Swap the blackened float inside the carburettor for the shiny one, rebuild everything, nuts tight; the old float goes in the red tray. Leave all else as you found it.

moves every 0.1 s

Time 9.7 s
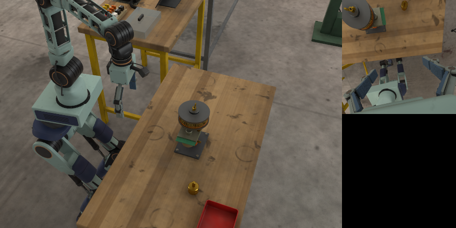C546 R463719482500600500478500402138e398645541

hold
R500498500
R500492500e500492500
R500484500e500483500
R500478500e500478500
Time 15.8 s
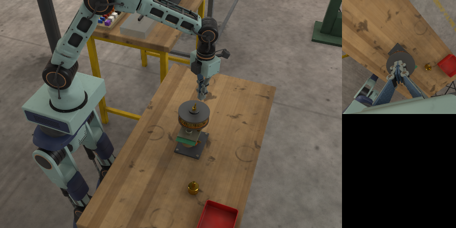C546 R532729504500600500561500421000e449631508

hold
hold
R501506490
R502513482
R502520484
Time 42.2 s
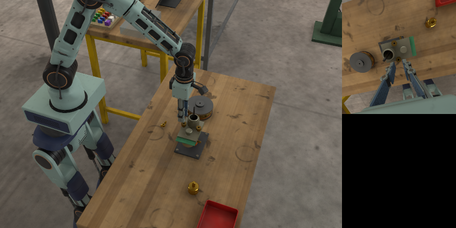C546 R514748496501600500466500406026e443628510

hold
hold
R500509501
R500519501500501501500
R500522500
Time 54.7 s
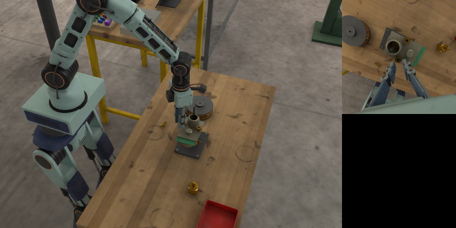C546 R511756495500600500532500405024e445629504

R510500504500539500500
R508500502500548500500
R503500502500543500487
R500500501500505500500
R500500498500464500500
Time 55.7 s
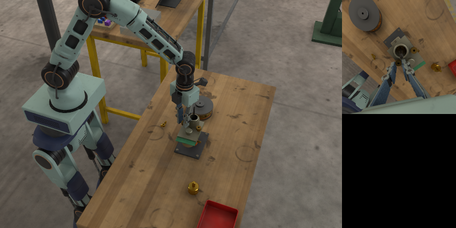C546 R515755495500600500574500433020e447631502

hold
R500500500500498500500
hold
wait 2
R500499500
R500497500
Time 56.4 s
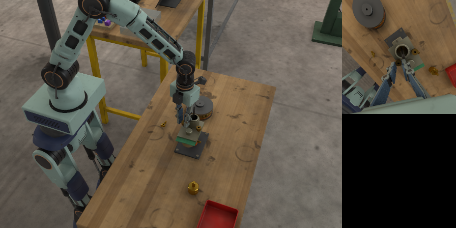C546 R515755495500600500577500436020e447631501

R500496500
R500496500
R500496500
R500497500
R500498500
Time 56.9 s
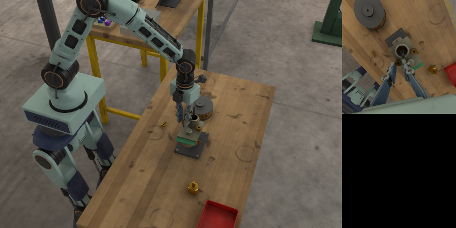C546 R515753495500600500577500436020e446630501

hold
hold
hold
R491501505500503500500
R482505511500506500500
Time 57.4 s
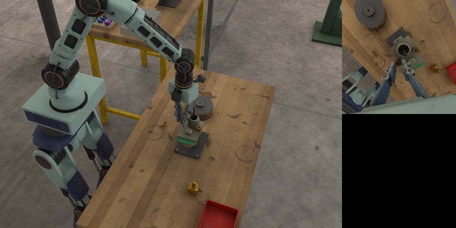C546 R512754496500600500575500434020e445629502

R473514516500511500500
R468524518500515500500
R466531518500518500500
R467534518500518500500
R471537516500517501500
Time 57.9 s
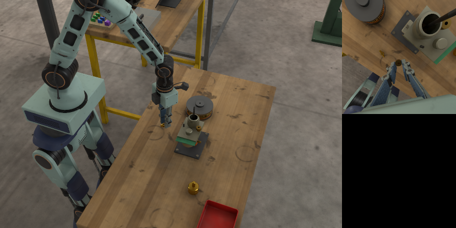C546 R495768506501600500553500415020e442628507

R476539514500517501500
R482538511500514500500
R488533506500510500500
R494525503500506500500
R498518501
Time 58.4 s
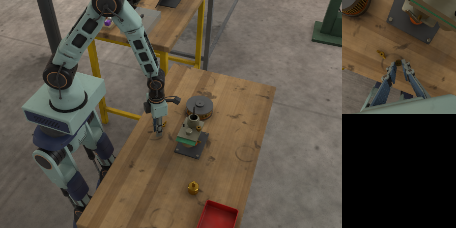C546 R488786510500600500535500406020e454635510

R500510500
R500505500500500500500
hold
hold
R500500500
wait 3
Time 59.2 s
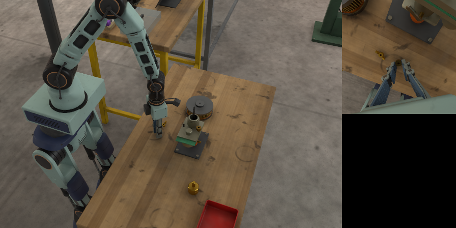C546 R488788509500600500535500406020e456636510

R500500500500500500510
R500500500500500500506
hold
hold
R500495500
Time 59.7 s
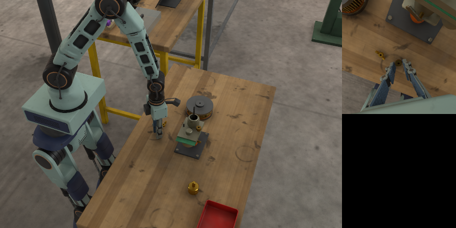C546 R488788509500600500535500406026e456636510

R500482500500501500500
R501468500500507500500
R503455499500518500500
R506449497500528500500
R510448495500534500500
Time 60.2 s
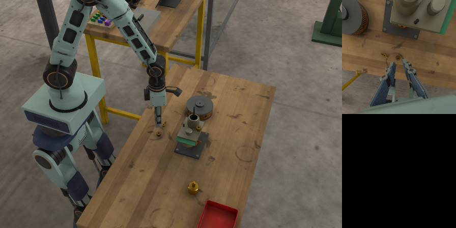C546 R490767509500600500505500400026e441627512

R514448493500537500500
R519449491500538501500
R524452489500538501500
R529455486500538500500
R533461484500537500500
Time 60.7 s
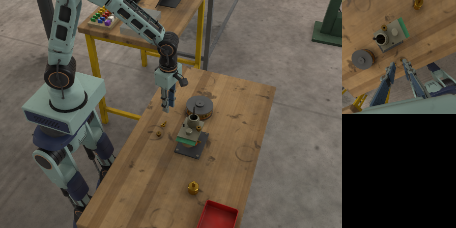C546 R502740503501600500439501421026e429622513

R538467481500537501500
R543477478499537501500
R546490476499537500500
R544506478500537499500
R536525482500535499500
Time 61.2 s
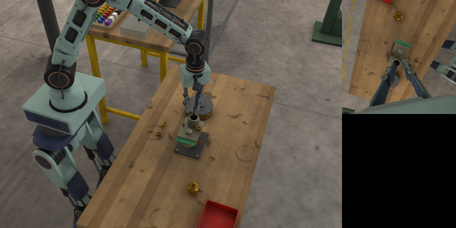C546 R522733493500600500404500471026e445629514

R527536486499530500500
R515536492499520500500
R506528497499510499500
R501514499
hold
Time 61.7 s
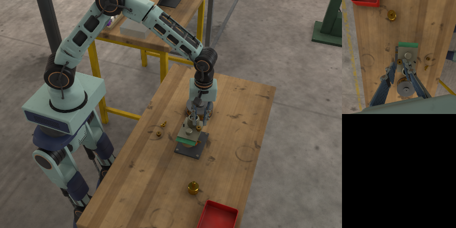C546 R530748489500600500400500503026e457637514

R499500500500500499500
hold
hold
R501510500
R501519500
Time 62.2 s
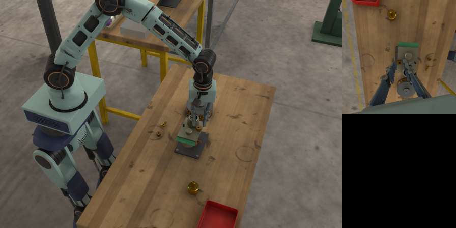C546 R530750489500600500400500503026e457637514

R500523500
R500520499
R499512500
R500504500
hold
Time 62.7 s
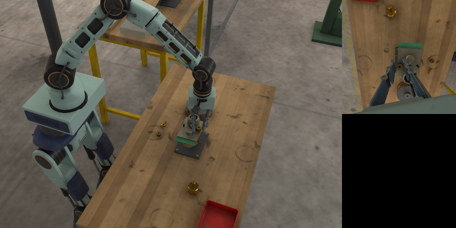C546 R530757489500600500400500503026e460640514

R500500500500500500488
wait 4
R500499500500500500493
hold
hold
hold
R500499500500500500504
R501498500
hold
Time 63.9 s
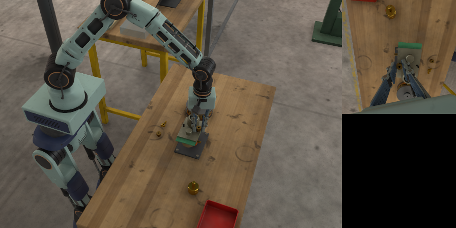C546 R530757489500600500400500503020e461640514

hold
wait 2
R502498500500478500500
R503498500500456500500
R503498501501445500500
R503498501501442500500
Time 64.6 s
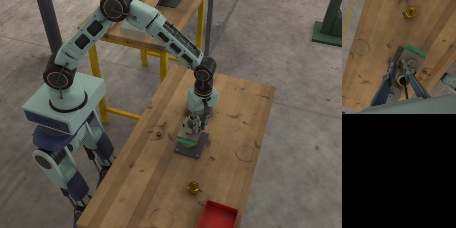C546 R531757489499600499412499452020e460640510

R503498502501441499500
R502498502501449499510
R501498501501487500503
R499498499500528500500
R497501499500547500500
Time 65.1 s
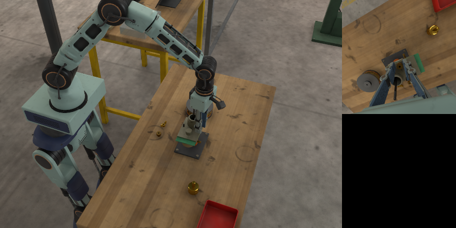C546 R531757489500600500441500419023e460639506

R497501499500547500500
R493501503500529500500
R491501508500511500500
R497500509
R504500505
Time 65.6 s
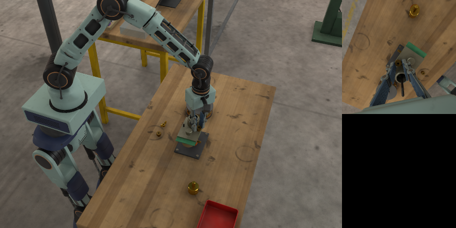C546 R529757492501600500411501454023e458638511

R511500492
R513500482500499500500
R508500483
R498500492
R489500507
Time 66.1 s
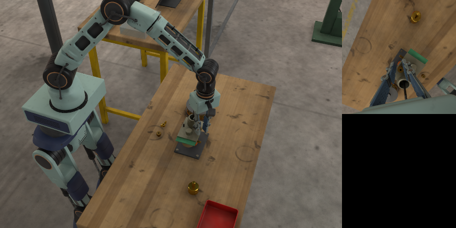C546 R532757486500600500412500453023e461640508

R488499518
R493500518
R503500508
R511500493
R513500482
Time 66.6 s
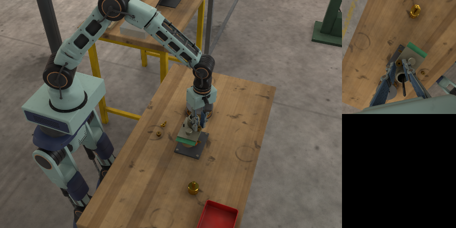C546 R530757491500600500412500453024e460639510

R507500484
R498500492
R489500507
R488499518
R493499518
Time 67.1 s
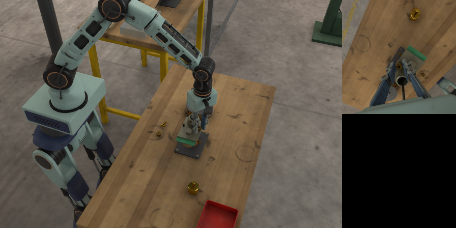C546 R530757490501600500412501453024e459638510

R503499508
R511500492
R513501482
R507500484
R498500492
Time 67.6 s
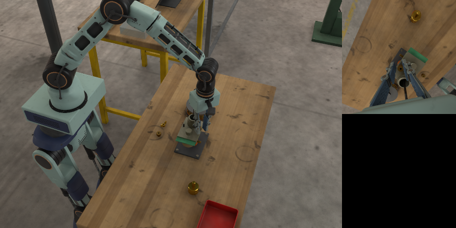C546 R532757487500600500412500453023e461641508

R489500507
R489499518
R493500518
R503500508
R511500493
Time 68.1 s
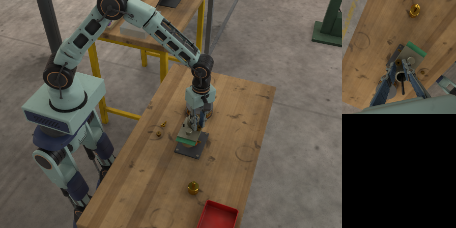C546 R530757492500600500412500453024e459639511

R513500482
R507500483
R498500492
R489500508
R489499518
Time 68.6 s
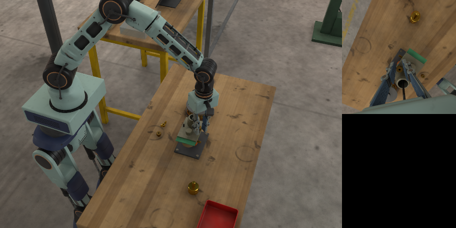C546 R531757486500600500412500453024e460639509

R493499518
R503499508
R511500493
R513501482
R507500484
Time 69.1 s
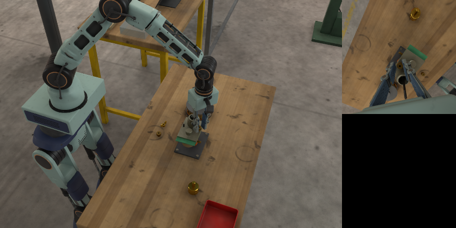C546 R532756488499600500412499453024e461640509

R498500492
R489500507
R489499518
R493500518
R503500508
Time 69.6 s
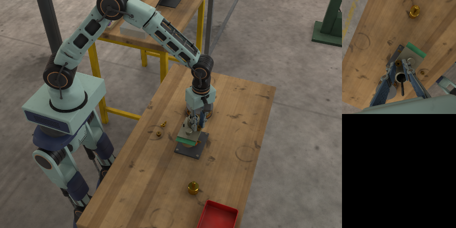C546 R529756492501600500412500453023e458638510

R511500492
R513500482
R507500483
R499500491
R495500503e497497505
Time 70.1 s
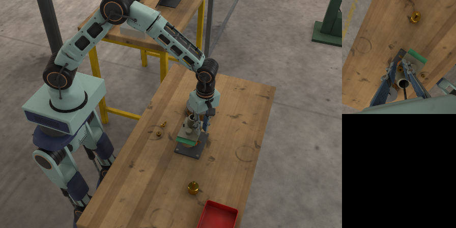C546 R532757486500600500412500453023e461640508

R497499510
R498500509
hold
hold
R500500500
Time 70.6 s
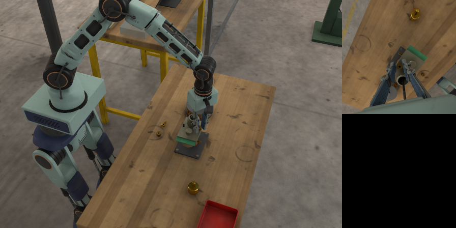C546 R531756489500600500412500453023e460639510

hold
hold
hold
R500501500
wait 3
R495500504
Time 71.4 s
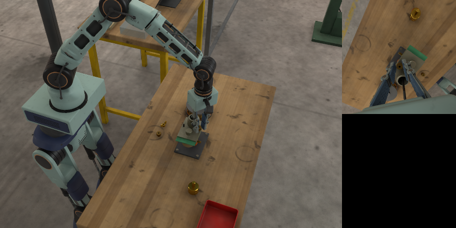C546 R531757489500600500412500453023e460639510

R492500508
R497499509
R504500505
R511500492
R513500482
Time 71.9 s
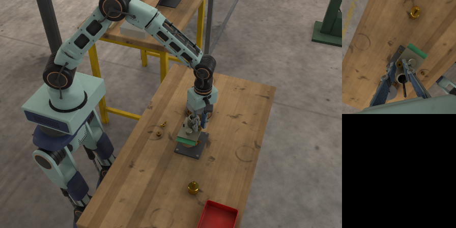C546 R531757489499600500412499453024e460640511

R507500483
R498500492
R489500507
R489499518
R493500518
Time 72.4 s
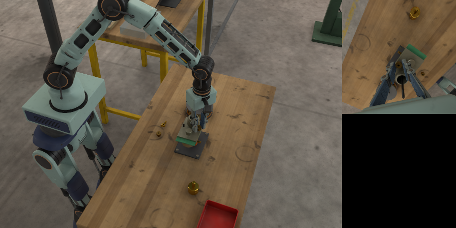C546 R529757491501600500412501453024e459638510

R503500508
R511500493
R513500482
R507499483
R498499492
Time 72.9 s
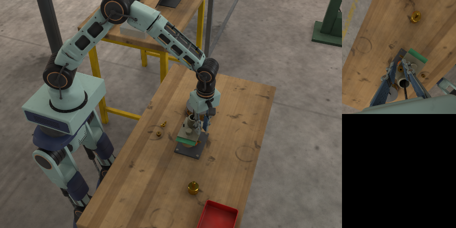C546 R532756486500600500412500453023e461641509

R489500507
R489500518
R493500518
R503500508
R511500492
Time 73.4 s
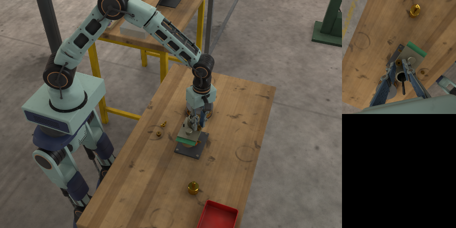C546 R530756492500600500412500453024e459639511

R513500482
R507500484
R498500492
R489500507
R489499518
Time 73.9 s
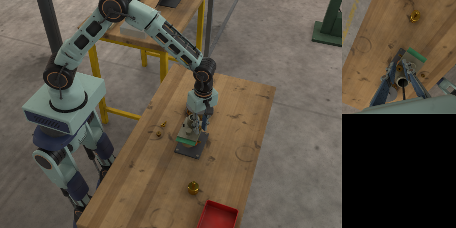C546 R530756489501600500412501453024e460639509

R493500518
R503500508
R511500492
R513500482
R507500484
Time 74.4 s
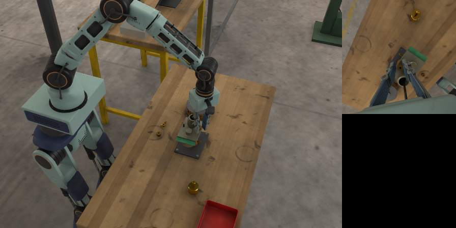C546 R532756487500600500412500453024e461640510

R498500492
R489500507
R488499518
R493499518
R503499508
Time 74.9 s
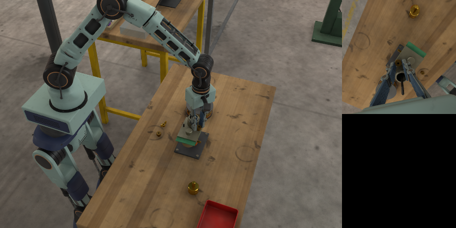C546 R529756492501600500412500453023e458638511

R511500493
R513500482
R507500484
R498500492500503500503
R493500503500516500500
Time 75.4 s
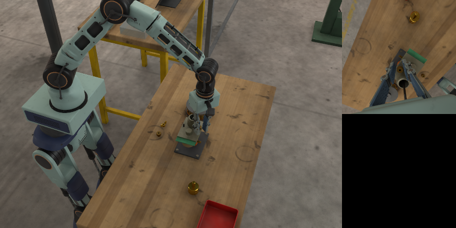C546 R531756486500600500410500457027e461640509

R495500510500530500500
R497500508499537500500
R498500503499531500488
R500500500500497500500
R502500500501461500500
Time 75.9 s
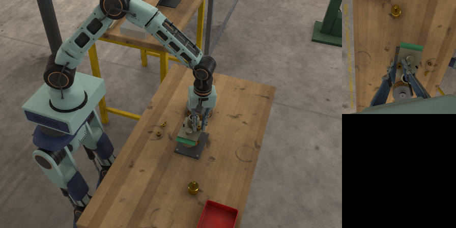C546 R530756489500600500401500483020e460640513

R503499500501444500500
R503499501500441500500
R503498502500443500493
R502497501500450500500
R501498501501470499500
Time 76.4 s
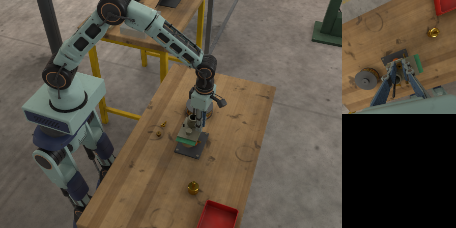C546 R531755490500600500460500408020e459639505

R501499500501489499504
R500500499500498500500
hold
hold
hold
R500499500
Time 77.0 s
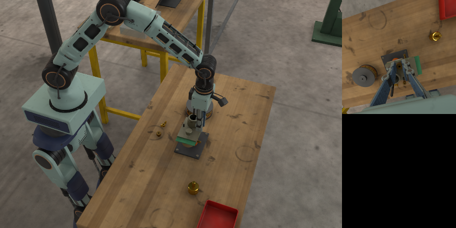C546 R531755490500600500464500407020e459639504

R501498500
R501496500
R500496499
R500496499
R500496500
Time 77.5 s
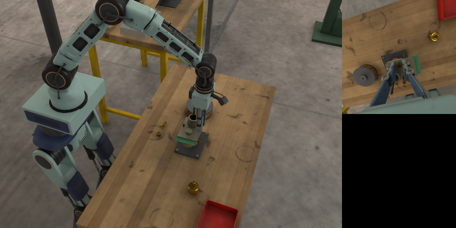C546 R532754489500600500464500407020e458638504

R500497501
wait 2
R500500500
hold
R500492500500501500500
R499478500500503500500
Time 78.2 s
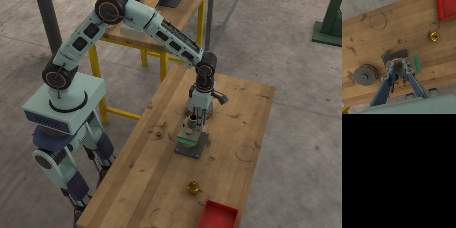C546 R532752490500600500463500407020e457638505

R493464501500507500500
R485455501500510500500
R474462502500512501500
R462482504500513501500
R456506505500513501500
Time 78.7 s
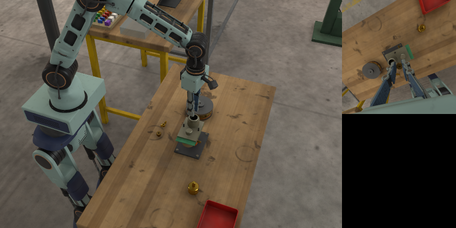C546 R521734491501600500446500416020e442628508

R455523504500514501500
R460535504500514501500
R465541503500514501500
R470544503500513500500
R473547503500513500500
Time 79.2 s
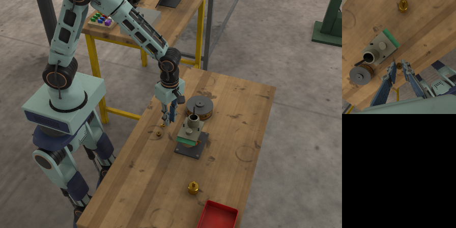C546 R500753493500600500427500432020e436625509

R477550502500514500500
R482551501500514500500
R486549501500512500500
R491545501500509500500
R496536501500505500500
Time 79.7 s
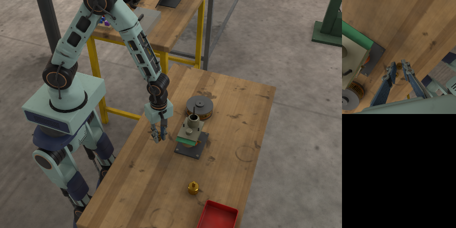C546 R491780493500600500413500451020e451633507

R499525500500502500500
R500515500
R500507500
hold
R500501500
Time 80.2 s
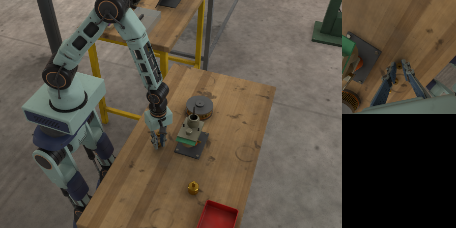C546 R490788493500600500412500453020e457638506

hold
hold
R500500500
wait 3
R500500500500500500510
R500500500500500500506
hold
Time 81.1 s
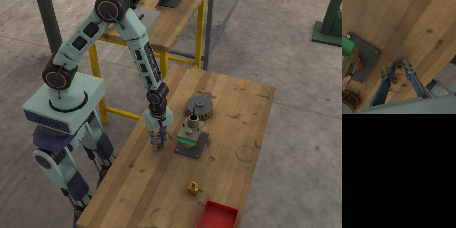C546 R490788493500600500412500453026e457638506

hold
R500495500
R500482500
R501468500500496500500
R504457501500490500500
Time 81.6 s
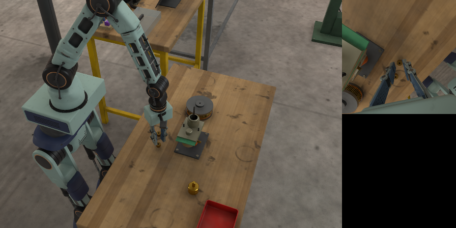C546 R490781493500600500413500451026e452633507

R508451501500485500500
R513450502500483500500
R518452503500482500532
R525456505500482501500
R531459505500481501500
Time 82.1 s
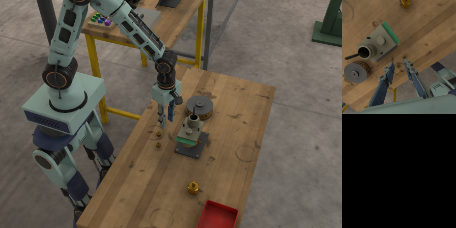C546 R500752495500600500435500424040e436625509

R536464506500482501500
R541470507500482500500
R546479508501482500500
R543491508501484500500
R532505506500489500500
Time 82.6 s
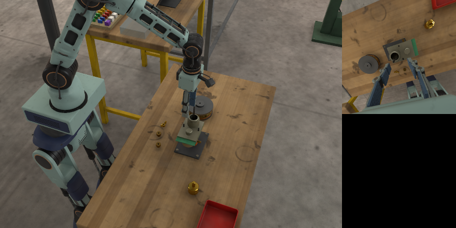C546 R522741499499600500461500408058e444628509

R520511504500494499500
R509508501
hold
hold
R500500500500500500500
